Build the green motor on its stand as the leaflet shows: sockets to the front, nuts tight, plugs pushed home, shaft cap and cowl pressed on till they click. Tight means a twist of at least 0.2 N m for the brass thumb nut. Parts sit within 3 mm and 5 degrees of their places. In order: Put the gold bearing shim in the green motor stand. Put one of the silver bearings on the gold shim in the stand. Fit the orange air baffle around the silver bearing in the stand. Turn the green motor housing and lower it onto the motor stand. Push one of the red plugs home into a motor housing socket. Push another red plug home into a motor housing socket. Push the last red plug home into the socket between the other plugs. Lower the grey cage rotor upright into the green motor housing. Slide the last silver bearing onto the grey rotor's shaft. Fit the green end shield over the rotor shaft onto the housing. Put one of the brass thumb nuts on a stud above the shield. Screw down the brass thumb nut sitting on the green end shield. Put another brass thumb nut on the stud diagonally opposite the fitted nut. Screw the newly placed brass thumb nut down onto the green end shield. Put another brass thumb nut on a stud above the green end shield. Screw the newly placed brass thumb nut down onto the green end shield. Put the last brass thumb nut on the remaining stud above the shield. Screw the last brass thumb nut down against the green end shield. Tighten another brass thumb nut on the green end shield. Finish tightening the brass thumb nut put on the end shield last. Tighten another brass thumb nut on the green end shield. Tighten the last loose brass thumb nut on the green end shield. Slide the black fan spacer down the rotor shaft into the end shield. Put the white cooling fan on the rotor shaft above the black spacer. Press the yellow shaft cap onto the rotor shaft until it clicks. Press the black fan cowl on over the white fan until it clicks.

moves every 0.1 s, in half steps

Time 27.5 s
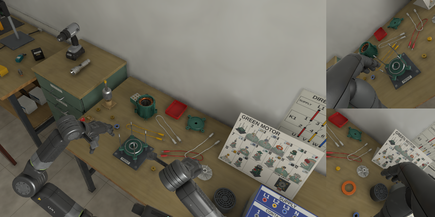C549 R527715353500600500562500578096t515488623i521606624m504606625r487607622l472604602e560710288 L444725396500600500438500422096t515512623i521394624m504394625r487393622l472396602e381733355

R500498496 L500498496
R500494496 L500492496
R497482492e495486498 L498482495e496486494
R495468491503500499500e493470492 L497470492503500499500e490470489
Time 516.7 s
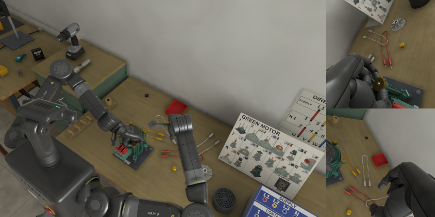C549 R518720406500600500500500600020t515522624i515571625m507544574r490540566l479539560e533698310 L475765419500600500402500482008t520470606i518438608m506456564r490459557l478459552e395688464

L499498497500538500500
L499498493500530500500m500499499r500498499e490496502
L499498493500516500500
hold
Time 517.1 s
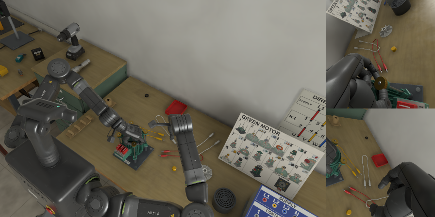C549 R518720407500600500500500600020t515522624i515571625m507544574r490540566l479539560e533698310 L476765420500600500400500501008t520469606i518438608m506455563r490457556l478458551e392688465

hold
hold
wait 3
L498498490500508500500
L499498493500516500500
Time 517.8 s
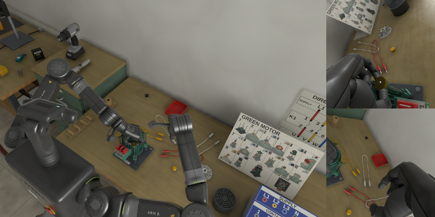C549 R518720407500600500500500600020t515522624i515571625m507544574r490540566l479539560e533698310 L476765420501600500400501504008t521469606i518438608m506455562r490457556l478458551e392688465

L499498493500520500500
L497498492500518500500t498476485
L498500490499512502500
hold
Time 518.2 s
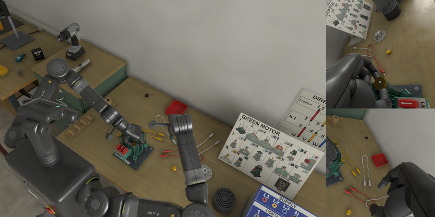C549 R518720406500600500500500600020t515522624i515571625m507544574r490540566l479539560e533698310 L476765419500600500401500514008t520469606i518438608m506455562r490457556l478458551e391688465

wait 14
Lt498476485
hold
hold
hold
L498498499500500500500
hold
hold
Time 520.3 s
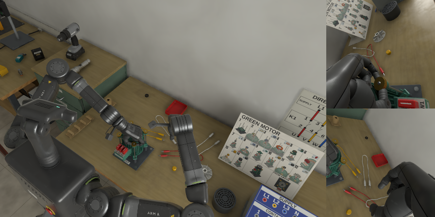C549 R518720406500600500500500600020t515522624i515571625m507544574r490540566l479539560e533698310 L476765419500600500401500514008t519469606i518437608m506455562r490457556l478458551e391688465

hold
Lt498480489i504522486
Lt499492496i502510496
Lt500501500i500501500
Li499499500
